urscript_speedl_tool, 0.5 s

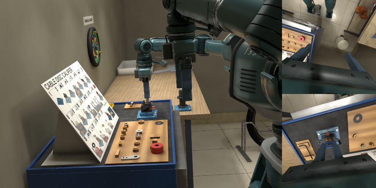R -3 371 1364, 0 100 0, -7 0 -100, 25. L 87 203 771, 0 100 0, 1 0 -100, 110. Base. Camera 466, -2 26 97, 100 8 0

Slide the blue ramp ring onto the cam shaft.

speedl(in_tool([-0.001, 0.001, 0.005, 0.01, 0.14, 0.00]), a=5) # right
rq_move(255) # right
speedl(in_tool([0.000, 0.000, 0.000, 0.00, 0.00, 0.00]), a=5) # left
rq_move(0) # left
set_base([0.000, 0.000, 0.000])
